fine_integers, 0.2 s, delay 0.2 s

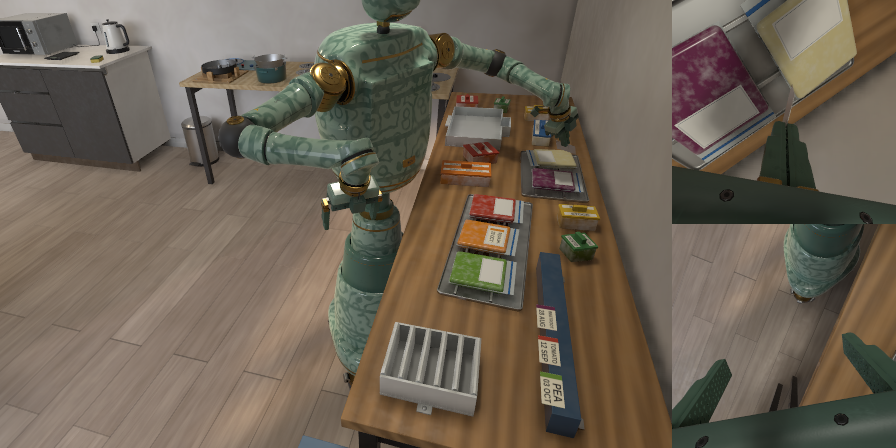R 294 -398 1094, -31 15 -94, 42 91 0, 110. L 390 556 1006, 13 43 -89, 14 88 45, 0. Base. Camera 988 -1024 1702, -64 54 -55, 67 74 -6
29399,-39752,109405,-6059,-27289,-1062,11000,39044,55560,100621,2606,29535,6970,12,0,0,0

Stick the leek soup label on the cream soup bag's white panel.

29421,-39722,109406,-6059,-27287,-1062,11000,36991,57361,100564,-4488,30039,6686,0,-2,6,1
